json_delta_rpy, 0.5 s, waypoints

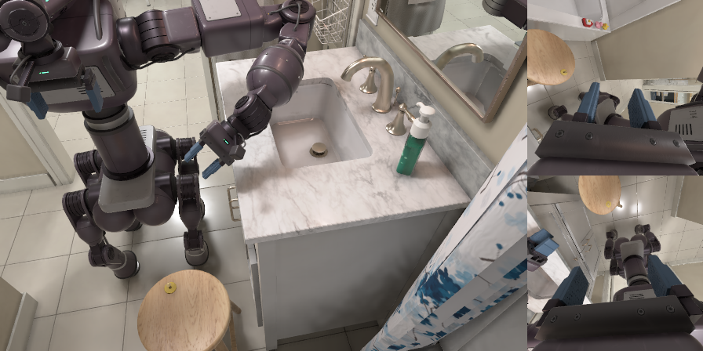R 451 89 1145, 0 0 -100, 0 -100 0, 94. L 469 305 956, 31 -82 -49, -36 -58 73, 47. Camera 1073 372 1539, -67 10 -73, 18 98 -3

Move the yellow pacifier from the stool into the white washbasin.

{"right": {"position": {"x": -0.2, "y": -0.1, "z": 0.3}}, "left": {"position": {"x": 24.0, "y": -140.1, "z": -87.1}, "rotation": {"roll": 21.2, "pitch": 12.3, "yaw": -13.9}}}
